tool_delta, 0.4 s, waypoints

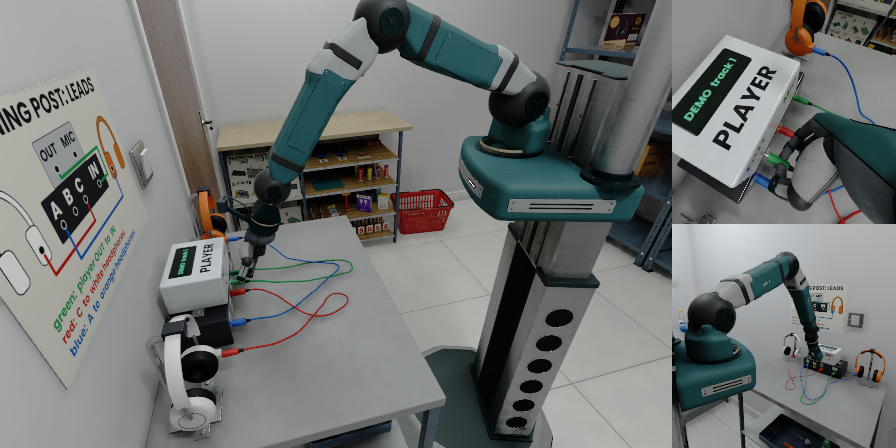R -231 500 584, -26 70 -66, -20 63 75, 1, tips 18 33 107, 19 53 109, 6 45 63. Base. Camera 594, -2 51 86, 100 4 0

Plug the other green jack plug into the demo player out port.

R503499500500498500499t499508494i504483487m500500500 B500500500
